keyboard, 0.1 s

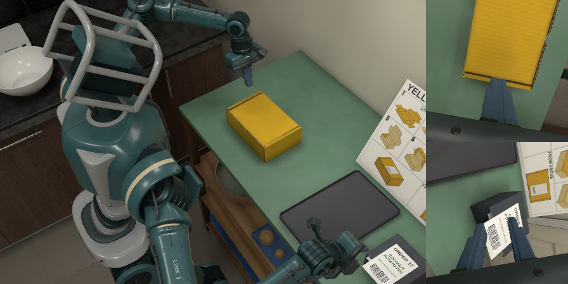R 244 1106 597, 59 70 40, 62 -71 34, 30. L 10 1080 1216, 10 98 -14, -85 1 -53, 0. Base. Camera 1243, -7 74 66, 100 10 0

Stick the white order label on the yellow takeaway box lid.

R> d6 f2 s18 k1 e1 l2
